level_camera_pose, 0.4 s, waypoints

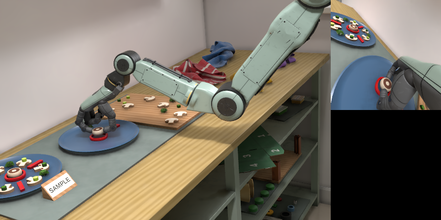R -283 595 1474, -2 100 1, -98 -2 19, 21, tips 22 26 129, 23 80 130, 8 52 83, -13 50 73. Base. Camera 627, -3 34 94, 99 10 0
R429649618498600501402498519021t500500500i500500500m500500500r500500500 B500500500

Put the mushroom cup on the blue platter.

R429651619498600501402498519018t500501499i501497499
